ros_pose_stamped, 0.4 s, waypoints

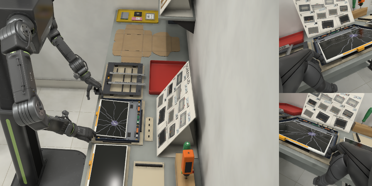R 308 -193 21, 2 44 -90, 100 0 2, 40, tips 13 3 105, 15 75 106, 5 37 63, -8 34 55, -18 33 50. L 304 90 21, 3 -44 -90, -100 -3 -1, 39, tips 12 -4 104, 15 -75 105, 5 -37 62, -8 -34 55, -18 -33 50. Base. Camera 609 -1439 1340, -3 77 -64, 100 6 2
right_pose: {position: {x: 0.3080, y: -0.1928, z: 0.0208}, orientation: {x: -0.689, y: -0.689, z: -0.165, w: 0.154}}
right_gripper: {position: 0.0402}
right_thumb: {thumb_x: 0.0129, thumb_y: 0.0032, thumb_z: 0.1048}
right_index: {index_x: 0.0146, index_y: 0.0754, index_z: 0.1056}
right_middle: {middle_x: 0.0054, middle_y: 0.0365, middle_z: 0.0628}
right_ring: {ring_x: -0.0079, ring_y: 0.0337, ring_z: 0.0555}
right_little: {little_x: -0.0183, little_y: 0.0328, little_z: 0.0505}
left_pose: {position: {x: 0.3044, y: 0.0903, z: 0.0205}, orientation: {x: 0.699, y: -0.678, z: 0.168, w: 0.153}}
left_gripper: {position: 0.0394}
left_thumb: {thumb_x: 0.0125, thumb_y: -0.0040, thumb_z: 0.1044}
left_index: {index_x: 0.0147, index_y: -0.0753, index_z: 0.1053}
left_middle: {middle_x: 0.0054, middle_y: -0.0368, middle_z: 0.0621}
left_ring: {ring_x: -0.0084, ring_y: -0.0339, ring_z: 0.0553}
left_little: {little_x: -0.0180, little_y: -0.0329, little_z: 0.0499}
base: {forward: 0.0000, left: 0.0000, turn_left: 0.000}

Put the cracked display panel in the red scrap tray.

right_pose: {position: {x: 0.3233, y: -0.1970, z: 0.0358}, orientation: {x: -0.695, y: -0.700, z: -0.115, w: 0.114}}
right_gripper: {position: 0.0406}
right_thumb: {thumb_x: 0.0131, thumb_y: 0.0021, thumb_z: 0.1048}
right_index: {index_x: 0.0144, index_y: 0.0754, index_z: 0.1061}
right_middle: {middle_x: 0.0054, middle_y: 0.0366, middle_z: 0.0629}
right_ring: {ring_x: -0.0081, ring_y: 0.0338, ring_z: 0.0546}
right_little: {little_x: -0.0182, little_y: 0.0328, little_z: 0.0505}
left_pose: {position: {x: 0.3191, y: 0.0962, z: 0.0355}, orientation: {x: 0.703, y: -0.692, z: 0.117, w: 0.114}}
left_gripper: {position: 0.0398}
left_thumb: {thumb_x: 0.0126, thumb_y: -0.0036, thumb_z: 0.1044}
left_index: {index_x: 0.0152, index_y: -0.0742, index_z: 0.1057}
left_middle: {middle_x: 0.0054, middle_y: -0.0368, middle_z: 0.0619}
left_ring: {ring_x: -0.0085, ring_y: -0.0339, ring_z: 0.0545}
left_little: {little_x: -0.0175, little_y: -0.0334, little_z: 0.0492}
base: {forward: -0.0003, left: -0.0011, turn_left: 0.000}
